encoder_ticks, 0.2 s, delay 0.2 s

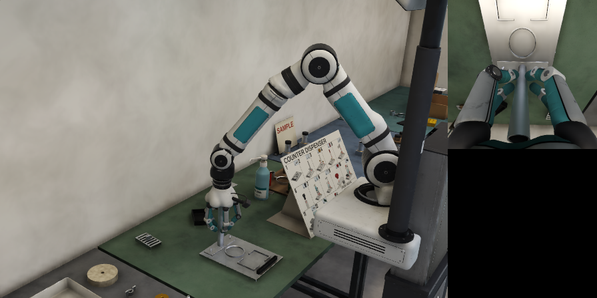R joints -27 31 114 -2 35 -7, 490 214 88, 1 -2 -100, 81 59 0, 30, tips 0 -24 146, 20 -7 146, 13 18 146, -14 19 146, -22 -7 147. Torso joints 716. Base. Camera -383 1390 943, 55 -75 -37, -80 -60 3
1739,2398,3344,2020,2449,1967,30,0,-24,146,20,-7,146,13,18,146,-14,19,146,-22,-7,147,716,0,0,2048

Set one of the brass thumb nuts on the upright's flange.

1739,2389,3346,2020,2456,1966,37,0,-27,146,25,-8,146,15,21,146,-16,22,147,-25,-8,147,716,0,0,2048
